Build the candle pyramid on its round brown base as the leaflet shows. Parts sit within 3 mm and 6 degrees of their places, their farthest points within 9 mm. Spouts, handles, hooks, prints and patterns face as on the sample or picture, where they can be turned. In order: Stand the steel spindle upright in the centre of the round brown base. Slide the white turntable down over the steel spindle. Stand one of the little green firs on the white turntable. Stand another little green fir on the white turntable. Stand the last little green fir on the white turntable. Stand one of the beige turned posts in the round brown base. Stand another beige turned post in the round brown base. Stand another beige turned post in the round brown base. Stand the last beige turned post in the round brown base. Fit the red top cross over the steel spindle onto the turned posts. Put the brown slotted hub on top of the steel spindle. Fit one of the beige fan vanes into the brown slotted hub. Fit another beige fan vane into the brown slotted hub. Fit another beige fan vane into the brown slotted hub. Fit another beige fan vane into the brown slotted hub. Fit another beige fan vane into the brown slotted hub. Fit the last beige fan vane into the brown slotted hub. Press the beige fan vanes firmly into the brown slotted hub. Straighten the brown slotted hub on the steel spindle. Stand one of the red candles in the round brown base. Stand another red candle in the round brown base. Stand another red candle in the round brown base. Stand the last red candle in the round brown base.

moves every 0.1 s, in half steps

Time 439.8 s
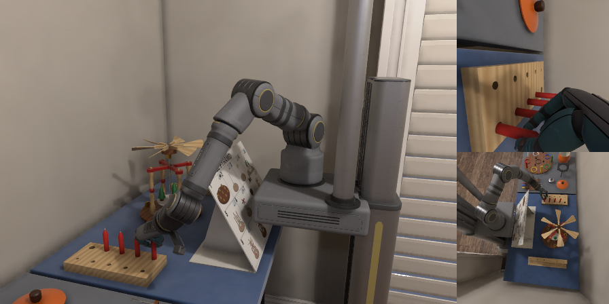C514 R448613451502579562400500503004t513526605i514548606m505536562e514515457

Rt501510497i501491497
Rt501511497i501490497m500500497
Rm500500497
hold
hold
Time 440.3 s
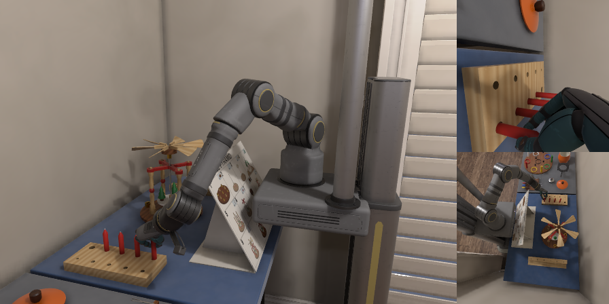C514 R448613451502579562400500503003t513527604i513548606m505537557e514515457

R499480503m500500497
R499460503
R498444511500502500500
R495440525500506500500m500501498
R484444559500516500500
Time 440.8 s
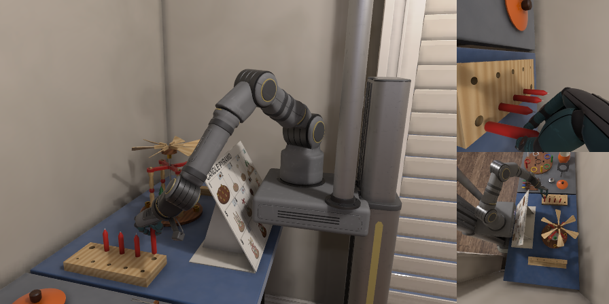C514 R448603453503579561400500505003t513527605i513548606m505537554e516509459

R474452593500528500500
R468470621500538500500
R469488637502544499500
R474502643502548499500
R478508646500550500500
